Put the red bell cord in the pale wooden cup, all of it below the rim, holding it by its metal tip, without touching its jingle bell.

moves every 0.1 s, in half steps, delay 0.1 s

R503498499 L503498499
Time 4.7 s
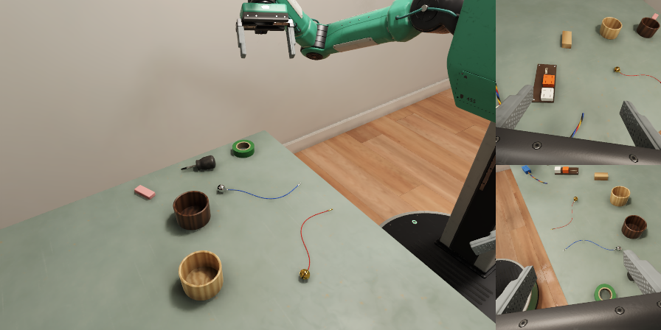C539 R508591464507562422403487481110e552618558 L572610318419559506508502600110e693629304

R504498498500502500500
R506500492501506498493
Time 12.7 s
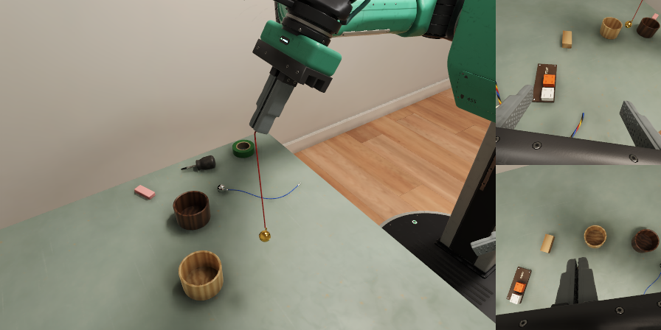C539 R498571356454585475452500588002e525564455 L572610318419559506508502600110e693628304

R421494499
R432508499
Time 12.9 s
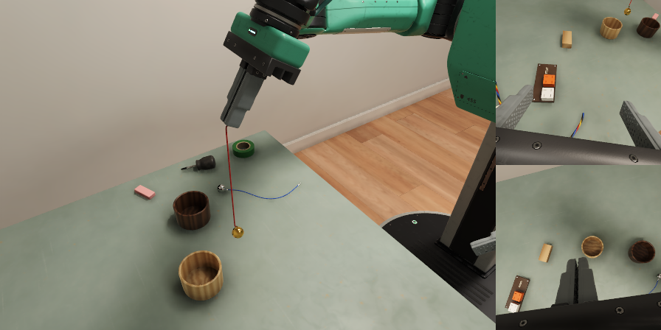C539 R489569356454585475452500588002e526562454 L572610318419559506508502600110e693628304

R444528500
R454546500
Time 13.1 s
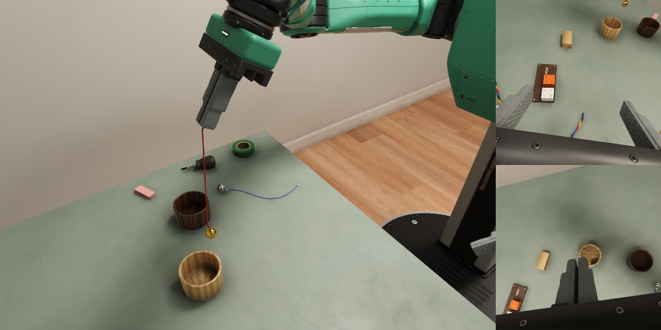C539 R481570355454585475452500588002e526561452 L572610318419559506508502600110e693628304

R464558502
R476558503499500502500
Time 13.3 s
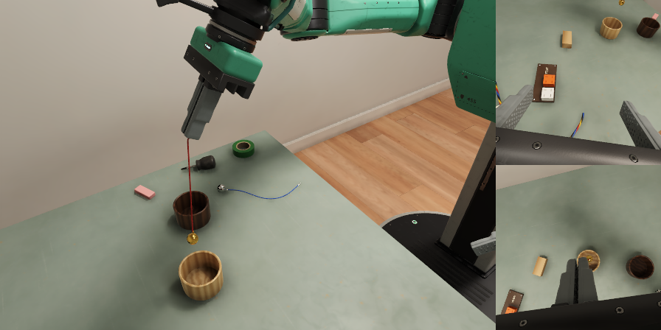C539 R476574355453585474452500588002e526563452 L572610318419559506508502600110e693628304

R488546504
R495532504
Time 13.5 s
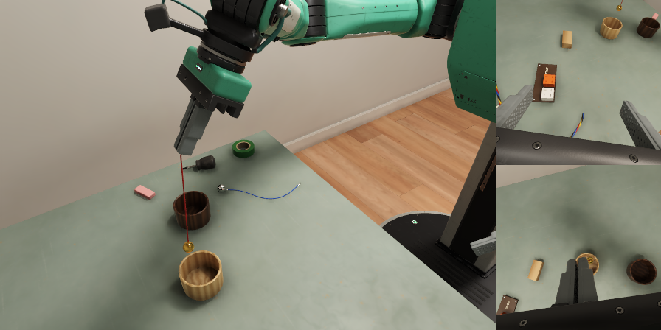C539 R473581355453584474452500588002e525567453 L572610318419559506508501600110e693628304

hold
R501504503
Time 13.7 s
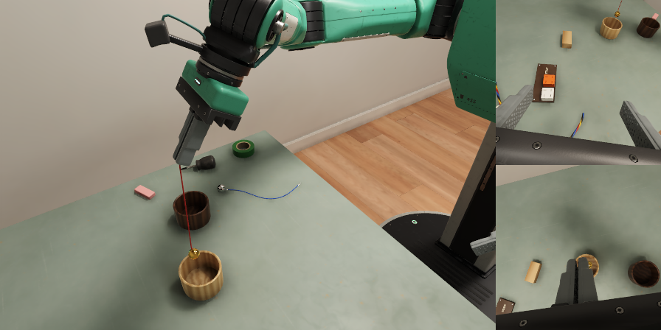C539 R472584355453584474452500588002e525569454 L572610318419559506508501600110e693628304

hold
hold
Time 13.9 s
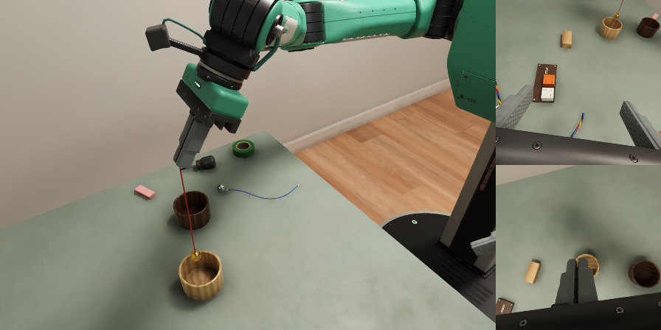C539 R472585355453584474452500588002e525569454 L572610318419559506508502600110e693628304

hold
hold
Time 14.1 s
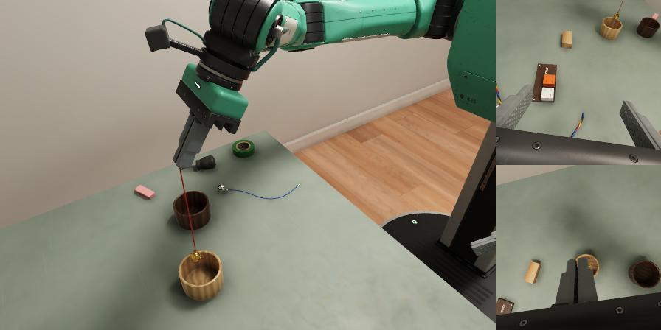C539 R472585355453584474452500588002e525569454 L572610318419559506508501600110e693628304

hold
hold
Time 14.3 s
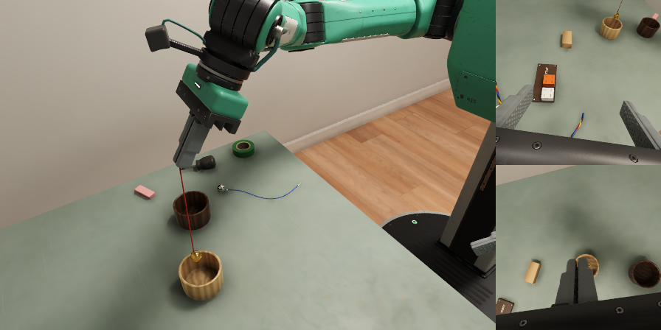C539 R472585355453584474452500588002e525569454 L572610318419559506508501600110e693628304

hold
hold
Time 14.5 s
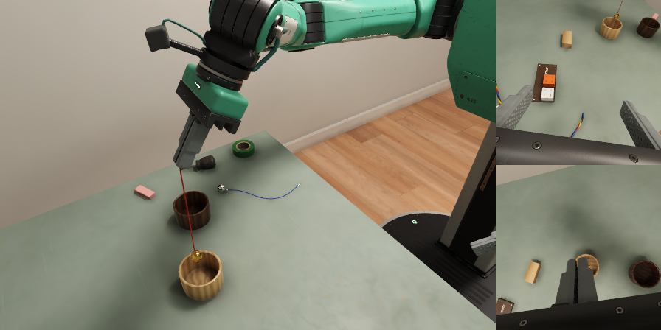C539 R472585355453584474452500588002e525569454 L572610318419559506508501600110e693628304

hold
hold
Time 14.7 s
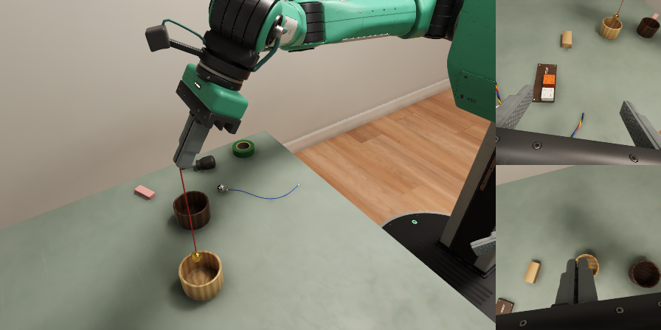C539 R472585355453584474452500588002e525569454 L572610318419559506508501600110e693628304

hold
hold
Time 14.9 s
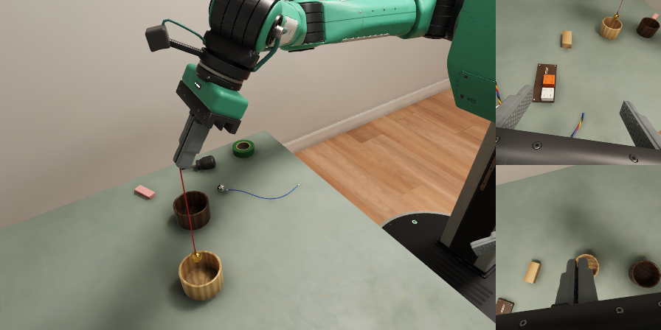C539 R472585355453584474452500588002e525569454 L572610318419559506508501600110e693628304

hold
hold
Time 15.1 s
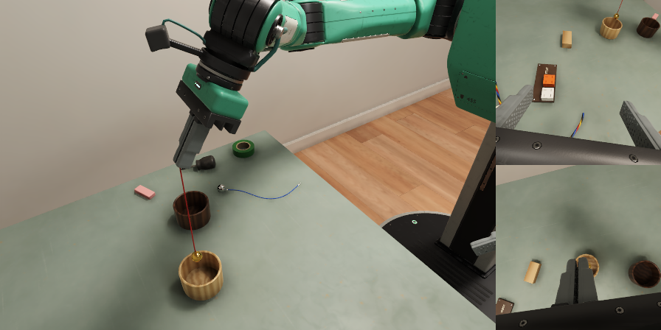C539 R472585355453584474452500588002e525569454 L572610318419559506508501600110e693628304

hold
hold
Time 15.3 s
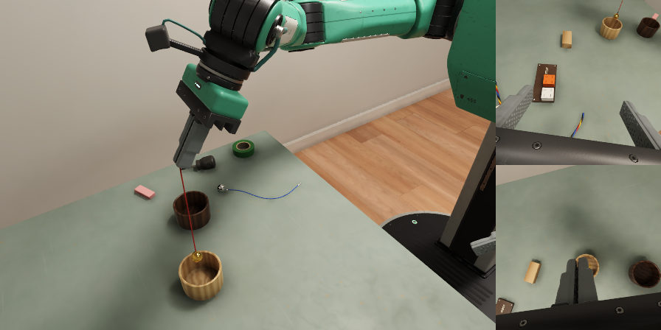C539 R472585355453584474452500588002e525569454 L572610318419559506508501600110e693628304

hold
hold
